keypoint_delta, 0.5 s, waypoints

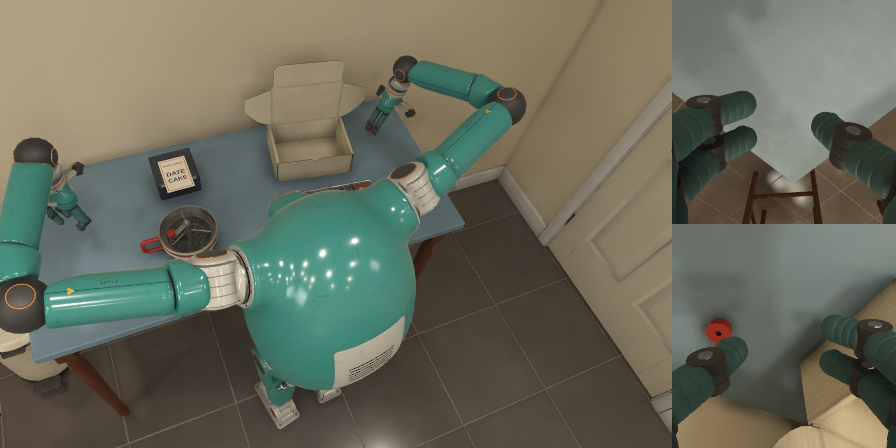R 257 1185 1134, -15 99 6, -56 -3 -83, 42, tips 0 -30 145, 12 29 146, -12 29 147. L -493 1074 654, -2 100 1, 89 3 -45, 32, tips 0 25 146, 12 -24 147, -12 -24 147. Base. Camera 2129, 9 84 54, 99 -11 0

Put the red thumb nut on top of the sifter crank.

R519571586470499493507498486t500500500i500500500m500500500 L500500501t500500500i500500500m500500500 B500500500
